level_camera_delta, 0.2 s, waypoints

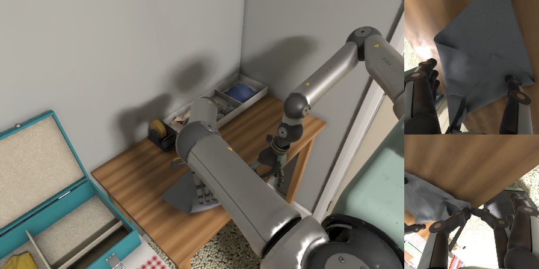R 182 836 651, -31 95 -1, 95 31 6, 0, tips 0 -11 144, 23 78 145, 0 6 144, -23 78 145. L -23 850 627, 7 97 -25, -27 26 93, 126, tips 0 75 144, 23 -72 147, 0 -72 147, -23 -73 147. Base. Camera 886, -2 69 72, 100 3 0

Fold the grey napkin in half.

R510502505500491500500t500508496i500500500m500490496r500500500 L507500454499495499499t500499500i500500500m500500500r500500500 B500500500
